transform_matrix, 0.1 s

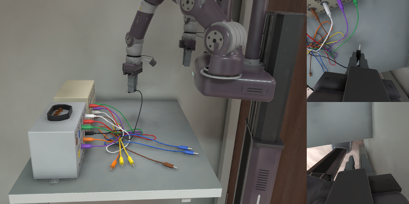R 198 -311 233, 4 2 -100, 29 -96 -1, 25. L 420 -76 148, 4 -1 -100, -23 -97 0, 12. Base. Camera 131 1083 524, 15 -93 -34, -98 -17 4
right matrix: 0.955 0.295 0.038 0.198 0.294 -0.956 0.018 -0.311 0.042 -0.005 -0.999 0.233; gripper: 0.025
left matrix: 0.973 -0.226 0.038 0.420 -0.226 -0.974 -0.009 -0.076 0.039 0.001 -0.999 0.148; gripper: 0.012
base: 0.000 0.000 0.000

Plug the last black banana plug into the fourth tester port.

right matrix: 0.955 0.295 0.037 0.198 0.295 -0.955 0.017 -0.311 0.041 -0.005 -0.999 0.233
left matrix: 0.993 0.060 0.099 0.455 0.060 -0.998 0.008 -0.073 0.099 -0.002 -0.995 0.148; gripper: 0.000
